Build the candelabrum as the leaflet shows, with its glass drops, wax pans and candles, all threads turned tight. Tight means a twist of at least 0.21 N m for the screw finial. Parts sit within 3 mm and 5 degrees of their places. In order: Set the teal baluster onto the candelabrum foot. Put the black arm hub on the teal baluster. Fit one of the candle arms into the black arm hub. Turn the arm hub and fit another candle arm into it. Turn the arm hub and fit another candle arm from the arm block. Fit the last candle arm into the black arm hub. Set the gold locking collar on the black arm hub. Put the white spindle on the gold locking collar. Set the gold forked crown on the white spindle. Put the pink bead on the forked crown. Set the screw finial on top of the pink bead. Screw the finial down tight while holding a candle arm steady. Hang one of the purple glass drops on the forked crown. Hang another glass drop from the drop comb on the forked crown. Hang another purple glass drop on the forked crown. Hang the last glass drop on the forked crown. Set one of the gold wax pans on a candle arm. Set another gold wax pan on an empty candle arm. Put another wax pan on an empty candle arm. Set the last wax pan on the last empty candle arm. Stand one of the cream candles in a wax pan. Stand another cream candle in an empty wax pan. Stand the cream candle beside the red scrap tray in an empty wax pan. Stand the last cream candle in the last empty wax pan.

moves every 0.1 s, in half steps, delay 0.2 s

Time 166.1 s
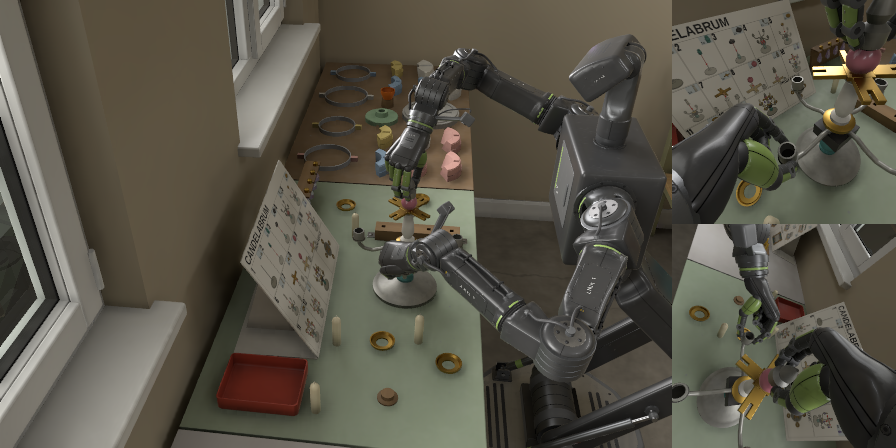C535 R542706575501600501434501425023t513528624i524566625m506565625r490540561l479540555e585667664 L537737547524585547589500455011t515471624i516434625m507455563r490457556l478458551e596709454

R504496500502604501500e507438420
R504496500500592500500
R503496499500570500500r499501499l500501499
R503496499502536501500
hold
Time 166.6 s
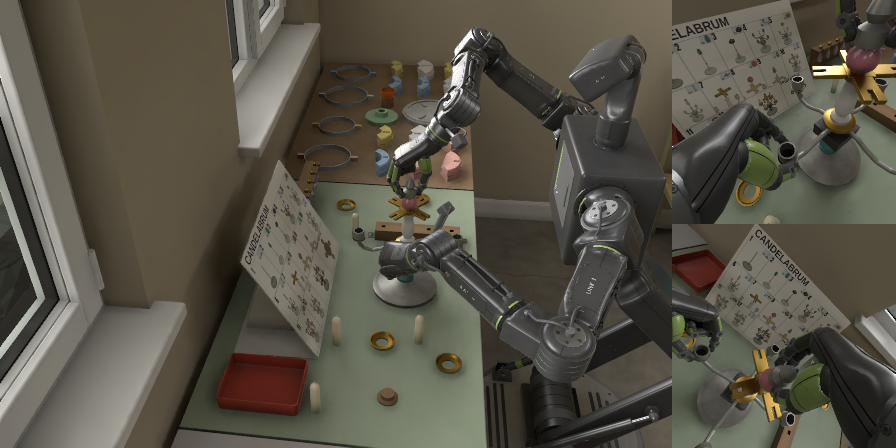C535 R542706575502600500400502506023t513528624i524566625m507565625r491540558l479540552e588651649 L537737547524585547589500455011t515471624i515434625m507455563r490457556l478458551e596709454

R503496499500502500500t504514496r500501499l500501499
hold
hold
Rt505514496r500502499
Rt503508498i499496499m500495498r500501500
